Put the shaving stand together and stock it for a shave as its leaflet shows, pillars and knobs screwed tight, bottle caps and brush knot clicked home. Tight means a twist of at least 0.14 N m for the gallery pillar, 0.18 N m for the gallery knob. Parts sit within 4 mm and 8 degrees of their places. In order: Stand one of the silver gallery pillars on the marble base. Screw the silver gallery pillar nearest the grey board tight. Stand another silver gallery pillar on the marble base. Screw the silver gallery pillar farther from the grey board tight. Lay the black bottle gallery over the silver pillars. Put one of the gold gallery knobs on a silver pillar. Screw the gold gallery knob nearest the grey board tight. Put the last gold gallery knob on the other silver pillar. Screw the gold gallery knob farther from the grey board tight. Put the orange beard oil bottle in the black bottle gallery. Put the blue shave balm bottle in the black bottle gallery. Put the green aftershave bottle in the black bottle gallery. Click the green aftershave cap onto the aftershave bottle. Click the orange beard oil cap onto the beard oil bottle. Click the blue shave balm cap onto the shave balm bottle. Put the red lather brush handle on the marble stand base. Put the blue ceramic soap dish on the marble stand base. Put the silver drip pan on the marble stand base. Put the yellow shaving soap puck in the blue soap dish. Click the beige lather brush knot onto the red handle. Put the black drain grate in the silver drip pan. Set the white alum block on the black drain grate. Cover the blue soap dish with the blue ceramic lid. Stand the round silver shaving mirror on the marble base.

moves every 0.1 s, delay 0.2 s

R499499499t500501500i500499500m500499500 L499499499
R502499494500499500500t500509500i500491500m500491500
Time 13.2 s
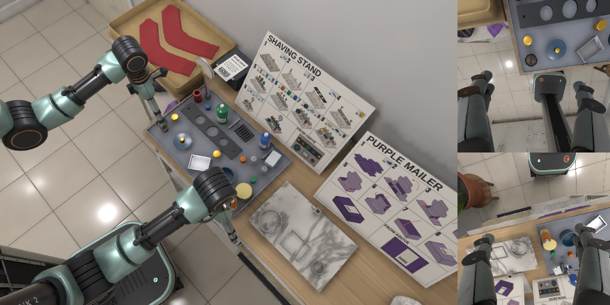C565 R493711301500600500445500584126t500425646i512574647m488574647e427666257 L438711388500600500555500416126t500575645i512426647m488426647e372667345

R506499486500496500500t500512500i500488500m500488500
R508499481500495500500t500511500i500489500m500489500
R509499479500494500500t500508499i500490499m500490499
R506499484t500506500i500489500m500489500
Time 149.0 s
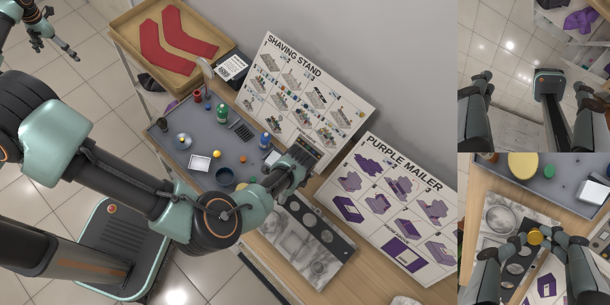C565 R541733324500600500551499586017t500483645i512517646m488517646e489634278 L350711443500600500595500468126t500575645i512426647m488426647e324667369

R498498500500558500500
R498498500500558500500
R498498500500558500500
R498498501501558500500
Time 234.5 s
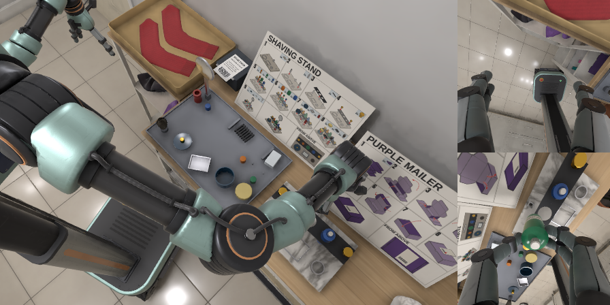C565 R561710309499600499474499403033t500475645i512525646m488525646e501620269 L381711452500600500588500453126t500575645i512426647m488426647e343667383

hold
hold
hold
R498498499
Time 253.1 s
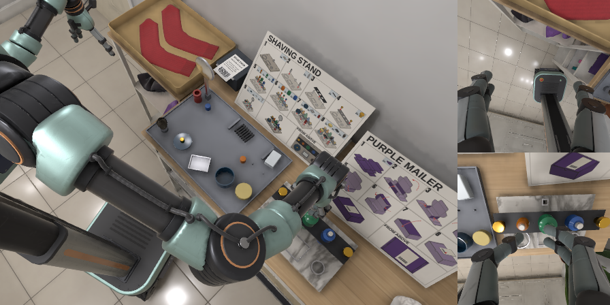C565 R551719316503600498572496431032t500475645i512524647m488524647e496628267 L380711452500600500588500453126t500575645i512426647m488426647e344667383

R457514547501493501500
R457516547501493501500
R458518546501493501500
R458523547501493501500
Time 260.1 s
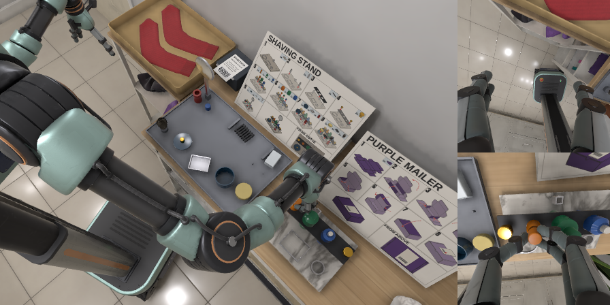C565 R550728315503600494570494429009t500485644i512513646m488510646e493637272 L380711452500600500588500453126t500575645i512426647m488426647e344667383

R498504500
hold
hold
hold
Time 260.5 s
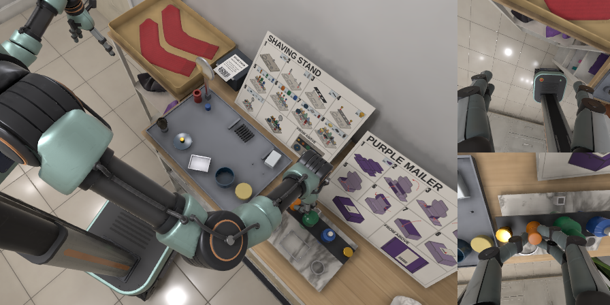C565 R550730316503600494570494429009t500485644i512513646m488510646e492638273 L381711452500600500588500453126t500575645i512426647m488426647e344667383

R499502499
R499505499
R498507500
R498508500
hold
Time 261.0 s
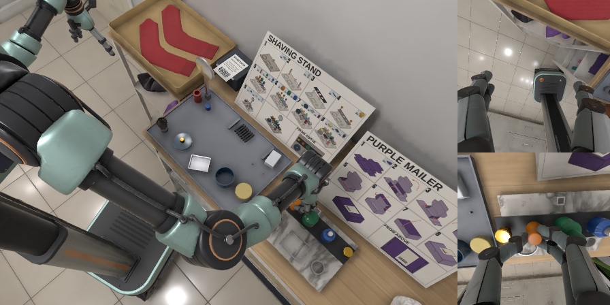C565 R550730315503600494570494429009t500485644i512513646m488510646e492639274 L380711452500600500588500453126t500575645i512426647m488426647e344667383

hold
R499502499
R499496499i500480491m500482491
R499493499
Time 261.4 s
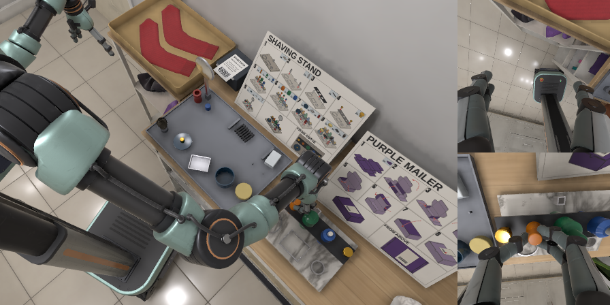C565 R550730316503600494570494429009t500486644i512513646m488510646e492639274 L380711452500600500588500453126t500575645i512426647m488426647e344667383

R499490500
R498491499
hold
hold
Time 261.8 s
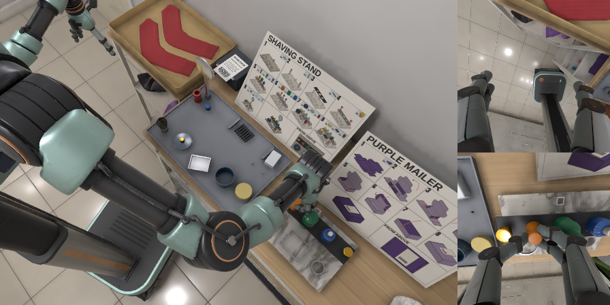C565 R550728316503600494570494429009t500485644i512514646m488510646e493637272 L381711452500600500588500453126t500575645i512426647m488426647e344667383

hold
hold
R499501499501500500500
R498503499502500500500
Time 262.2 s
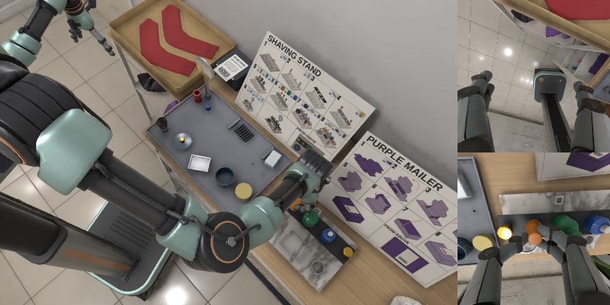C565 R550728315503600494570494429009t500485644i512514646m488510646e493637272 L380711452500600500588500453126t500575645i512426647m488426647e344667383

R498504499
R498504499t500518492i500485494m500486494
Rt500506497i500495498m500495498
R499500500t500499500i500501500m500501500
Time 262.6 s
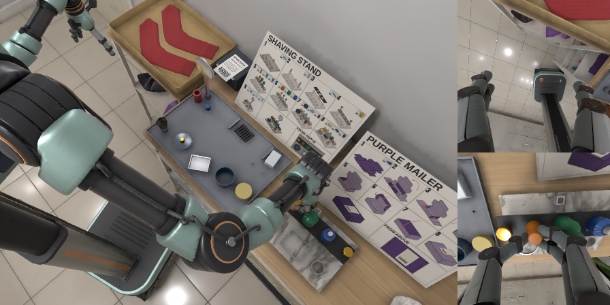C565 R550729315502600496570496429009t500485644i512514646m488510646e492638272 L381711452500600500588500453126t500575645i512426647m488426647e344667383

Rt500498500i500502500m500502500
Rt500497500i500503500m500503500
Rt500496500i500504500m500504500
Rt500494500i500506500m500510500
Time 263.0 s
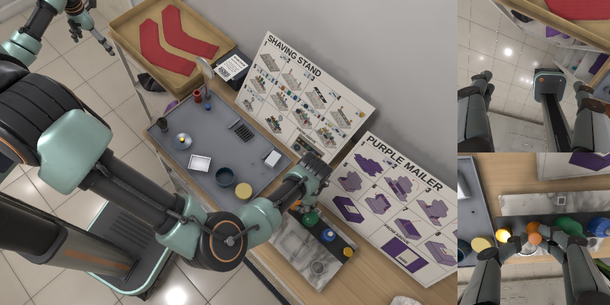C565 R550730315503600496570495429014t500483645i512516647m488512646e492638272 L380711452500600500588500453126t500575645i512426647m488426647e344667383

Rt500496501
Rt500498501i500503500m500506501
hold
R499496499
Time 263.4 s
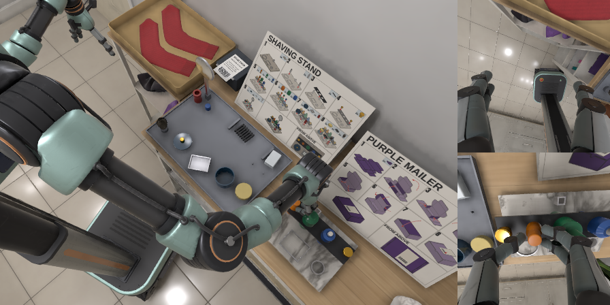C565 R550730315502600496570495429026t500477645i512521647m488521646e492638272 L381711452500600500588500453126t500575645i512426647m488426647e344667383

R499486499
R498476500t500497500i500502500m500502500
R494476506501499500500
R488483514501496500500t500498500
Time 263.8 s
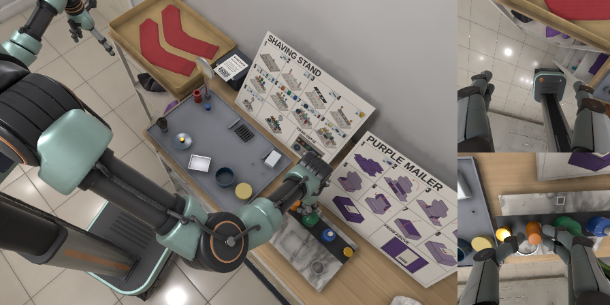C565 R550727315503600496570495429027t500477646i512522647m488522647e494633270 L381711452500600500588500453126t500575645i512426647m488426647e344667383

R478489528501492499500
R470494540502487499500
R466497547503483499500
R465499548503480499500
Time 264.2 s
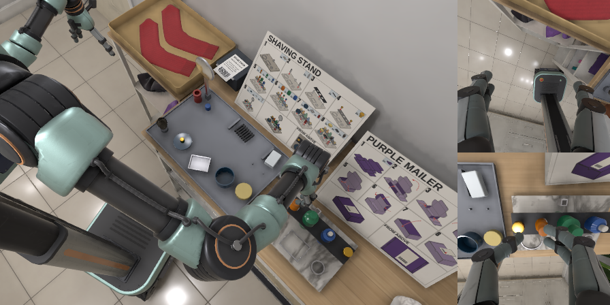C565 R544721324504600498576496435032t500475646i512524647m488524647e493633269 L381711452500600500588500453126t500575645i512426647m488426647e344667383

R464501548503478499500
R465501546504477499500
R466502546505475499500
R467503545505474500500
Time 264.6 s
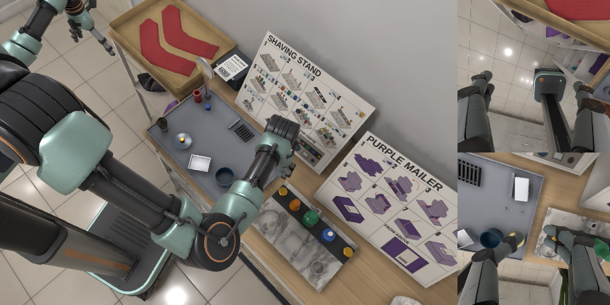C565 R530721344505600503592497460032t500475646i512524647m488524647e485647276 L380711452500600500588500453126t500575645i512426647m488426647e344667383

R467503545504474500500
R467504545505473500500
R467505545505473501500
R467505545504474501500
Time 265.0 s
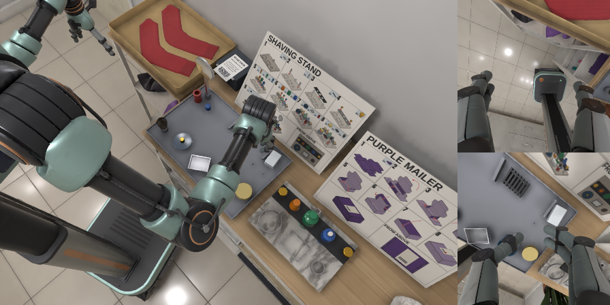C565 R516722364503599512600498496032t500475646i512524647m488524647e475659289 L380711452500600500588500453126t500575645i512426647m488426647e344667383

R467506545504475501500
R467507545504475502500
R467508546504476502500
R467509547503478502500
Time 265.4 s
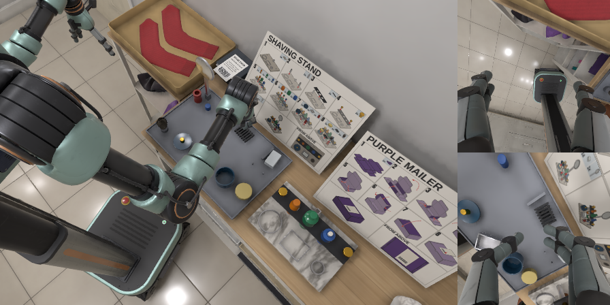C565 R502725383495598517594499534032t500475646i512524647m488524647e464666306 L380711452500600500588500453126t500575645i512426647m488426647e344667383

R467512546503480502500
R469515544502483502500
R475518534502488501500
R483519523501492501500
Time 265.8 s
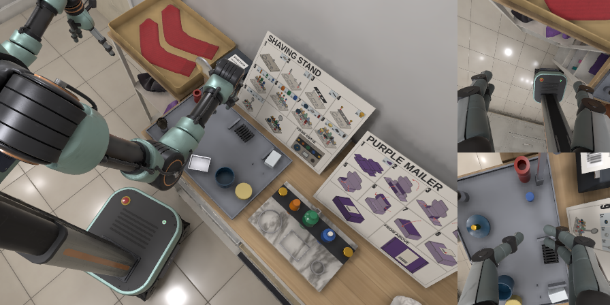C565 R488731403486597518579500561032t500475646i512524647m488524647e456666326 L380711452500600500588500453126t500575645i512426647m488426647e344667383

R489523512
R493523506501499500500
R497515501
hold
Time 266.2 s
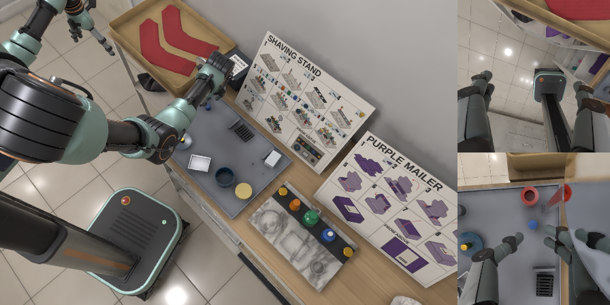C565 R482740412482597517572501569032t500475646i512524647m488524647e454663335 L380711452500600500588500453126t500575645i512426647m488426647e344667383

R499499499
hold
hold
hold
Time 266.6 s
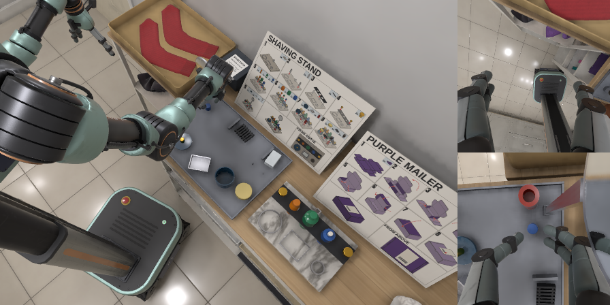C565 R481743413483597518572500569032t500475646i512524647m488524647e454663335 L380711452500600500588500453126t500575645i512426647m488426647e344667383

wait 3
R498508499
R496516499
R495518501
R496516502
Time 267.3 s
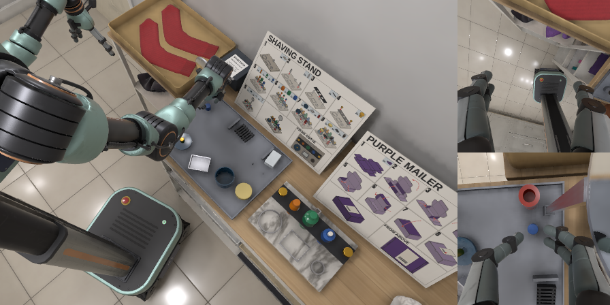C565 R481745413483597518572500569032t500475646i512524647m488524647e454662337 L380711452500600500588500453126t500575645i512426647m488426647e344667383

R497511502
R499505500
R499501499m500501500
hold
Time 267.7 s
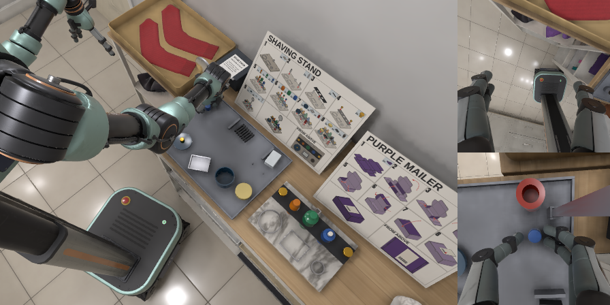C565 R480751414483597518572500569031t500475646i512524647m488523646e455660340 L380711452500600500588500453126t500575645i512426647m488426647e344667383

hold
Rt500504500i500496500m500497501
Rt500505500i500495500m500496501
Rt500505500i500495500
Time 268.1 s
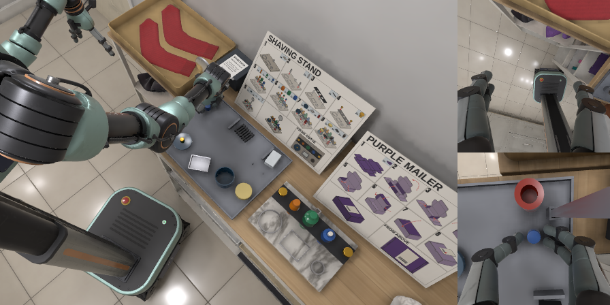C565 R480751414483597518572500569030t500476646i512523647m488522646e455660340 L380711452500600500588500453126t500575645i512426647m488426647e344667383

Rt500505500i500495500m500495500
Rt500505500i500495500m500495500
Rt500505500i500495500m500494500
Rt500505500i500495500
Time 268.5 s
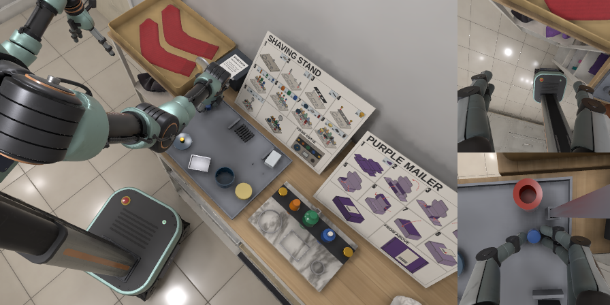C565 R480751414483597518572499569019t500482646i512517647m488520647e455660340 L380711452500600500588500453126t500575645i512426647m488426647e344667383

Rt500500499i500499500m500494500
Rt500499499m500493499
Rm500493499
Rm500492499
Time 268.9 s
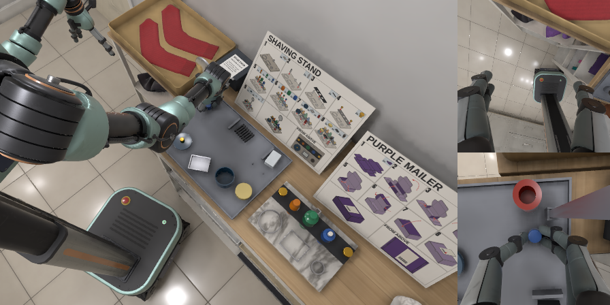C565 R480751414483597519572499569017t500483645i512516647m488518648e455660340 L380711452500600500588500453126t500575645i512426647m488426647e344667383

hold
Rm500493499
Rm500493499
Rm500493499
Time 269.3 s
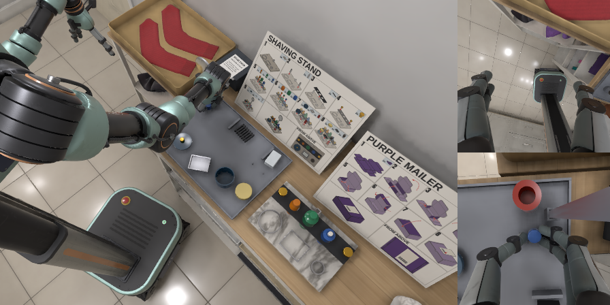C565 R480751415483597519572499569016t500482645i512516647m488515647e455660340 L380711452500600500588500453126t500575645i512426647m488426647e344667383

Rm500493499
Rm500492499
Rt500505498i500494498m500493497
Rt500515494i500487495m500486494
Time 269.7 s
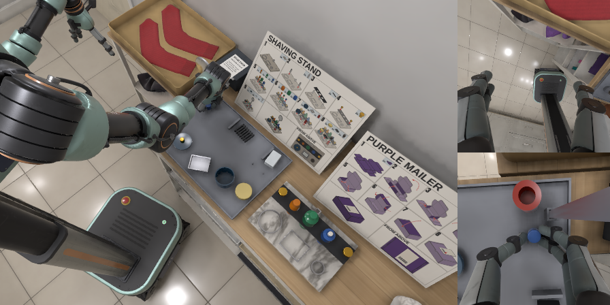C565 R480751415483597519572499569016t500482645i512516647m488513648e455660340 L380711452500600500588500453126t500575645i512426647m488426647e344667383

Rt500524489i500480492m500479490
R498499496t500525487i500481491m500480490
R501486494i500481491m500480490
R505470493
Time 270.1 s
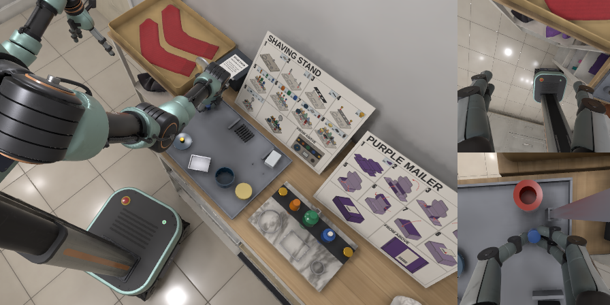C565 R479751414483597518572500569010t500485644i512513646m488511647e455661340 L380711452500600500588500453126t500575645i512426647m488426647e344667383

R507457492t500521490i500482492m500481491
R509453490t500523488i500480491m500479490
R517457485500502500500
R527465479500505500500
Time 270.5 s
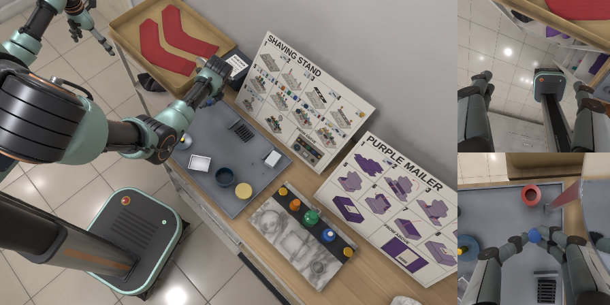C565 R482736411483597518572500569010t500485644i512513646m488511647e454664332 L380711452500600500588500453126t500575645i512426647m488426647e343667383

R538472470500507500500
R546477462500509500500
R548483457500511500500
R546486456500512500500t500521490i500482492m500482491
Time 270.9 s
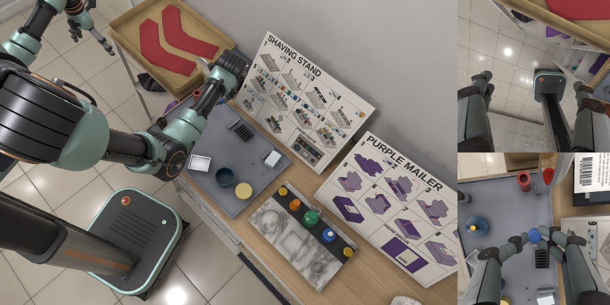C565 R497723399486597520579499562010t500485644i512513646m488511647e464665319 L380711452500600500588500453126t500575645i512426647m488426647e344667383

R546488453500513499500t500516494i500486495m500485494
R543490453501514499500t500516493i500486494
R541492453501514499500
R541494451500515499500m500486494
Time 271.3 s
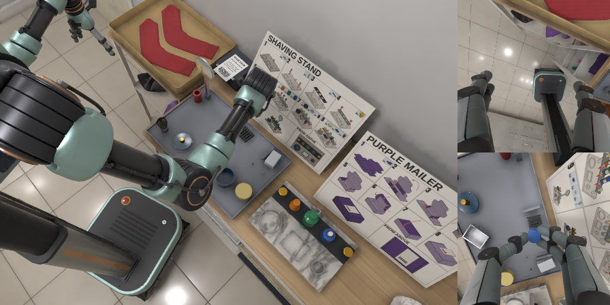C565 R517719380490597523589498545011t500484645i512513646m488511647e478659300 L380711452500600500588500453126t500575645i512426647m488426647e344667383

R540495450500516499500
R539495449500516499500
R536496449501515499500
R535497448501515499500
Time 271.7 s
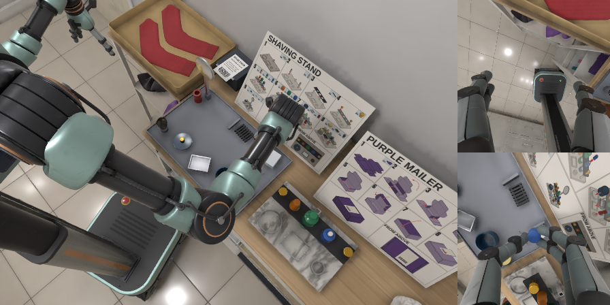C565 R535717359497597524597497524011t500484645i512513646m488511647e489646282 L381711452500600500588500453126t500575645i512426647m488426647e344667383

R534497446500516499500
R533497445500515499500
R532499443500514499500
R531500443500514499500
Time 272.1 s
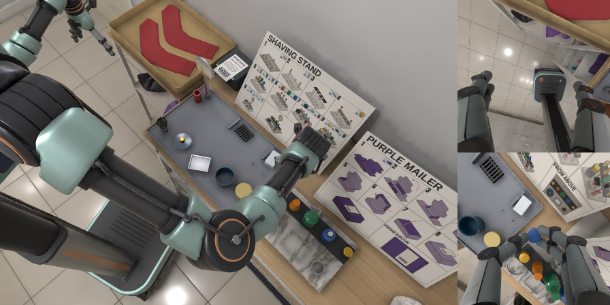C565 R550716337504597525600496502011t500484645i512513646m488511647e496629269 L381711452500600500588500453126t500575645i512426647m488426647e344667383

R530500442499513499500
R528501441499512499500
R525503440500510499500
R522505441500509499500
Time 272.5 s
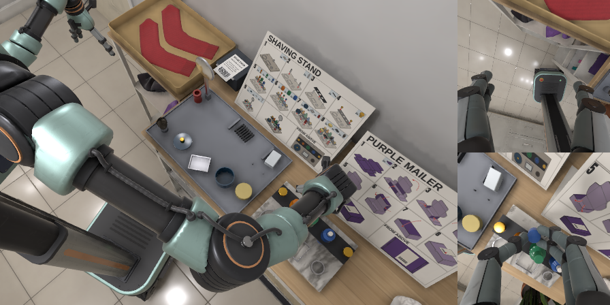C565 R564717313509597523598495483011t500484645i512513646m488511647e499618265 L381711452500600500588500453126t500575645i512426647m488426647e344667383

R517507452500507499500
R510509466500504499500
R503506483t500518492i500485494m500485493
R500501494499501500500t500517493i500486495m500486494
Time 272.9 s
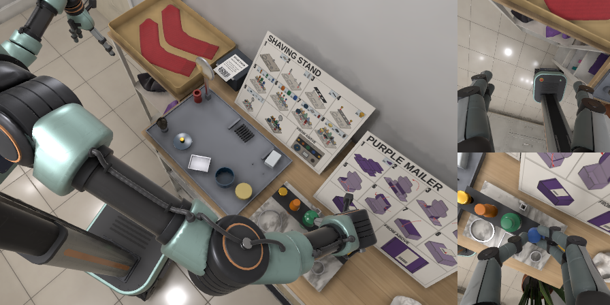C565 R572720293512597523596494473011t500484645i512513646m488511647e498621265 L381711452500600500588500453126t500575645i512426647m488426647e343667383

hold
Ri500486494
hold
hold
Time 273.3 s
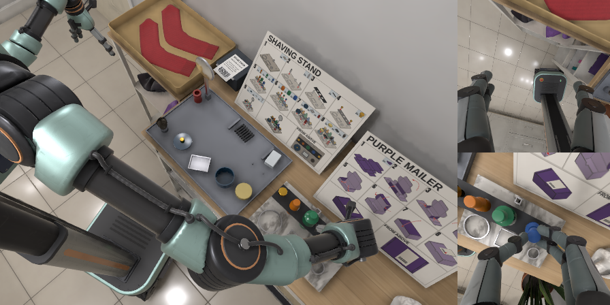C565 R572721291512597522596494472011t500484645i512513647m488511647e498623265 L380711452500600500588500453126t500575645i512426647m488426647e343667383

hold
hold
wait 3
R497498500
hold
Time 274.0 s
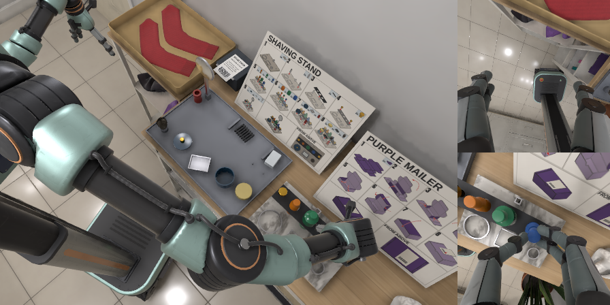C565 R572721291513597522596494472011t500484645i512513646m488511647e498622265 L381711452500600500588500453126t500575645i512426647m488426647e344667383

hold
hold
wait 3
R500503499498500501500
R501507500495500502500
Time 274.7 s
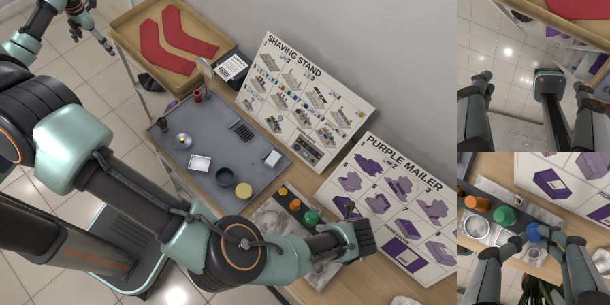C565 R572721291513597522596494472011t500484645i512513646m488511647e498622265 L381711452500600500588500453126t500575645i512426647m488426647e344667383

R500508501
R499507500
R498505499
R498504499
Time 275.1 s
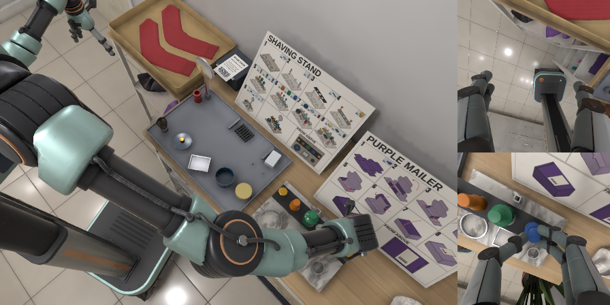C565 R573724291511598518596495473011t500484645i512513646m488511647e497628270 L381711452500600500588500453126t500575645i512426647m488426647e344667383

R498503499
R498504500
R499503500
R498503500
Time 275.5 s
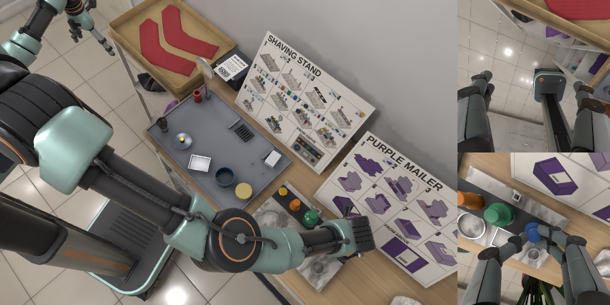C565 R572726291511598518596495473011t500484645i512513646m488511647e497630272 L380711452500600500588500453126t500575645i512426647m488426647e343667383

Rt500519491
R498501499500500500500t500521490i500484493m500484493
Rt500523488i500482492m500482492
Rt500524487i500480491m500481491
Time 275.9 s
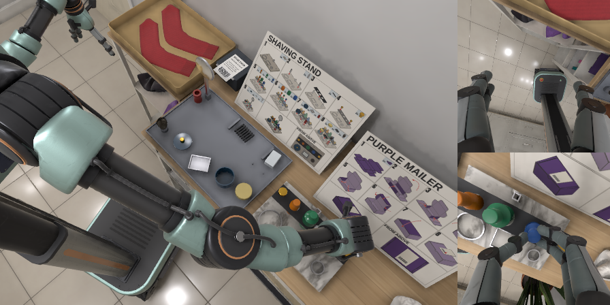C565 R572727291511598518596494473010t500485645i512513646m488511647e497631273 L380711452500600500588500453126t500575645i512426647m488426647e344667383

R498502500
R498504499
R498507499
R498509499
